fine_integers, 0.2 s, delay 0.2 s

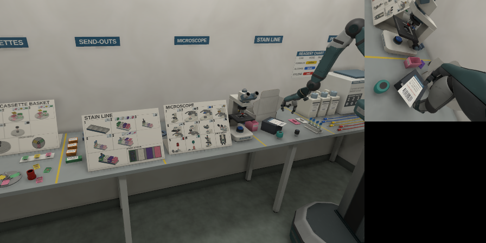R 381 -344 188, -8 -10 -99, 79 -62 -1, 30, tips 15 16 125, 15 78 126, 6 43 75. Base. Camera 1105 1143 796, 0 -90 -43, -100 -1 3
38092,-34389,18801,27764,13464,-1809,2955,1502,1587,12462,1537,7759,12563,592,4324,7463,0,0,0

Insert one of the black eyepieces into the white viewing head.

31236,-33586,12662,29574,10151,-494,2976,1501,1576,12471,1529,7770,12563,589,4326,7452,1,0,0
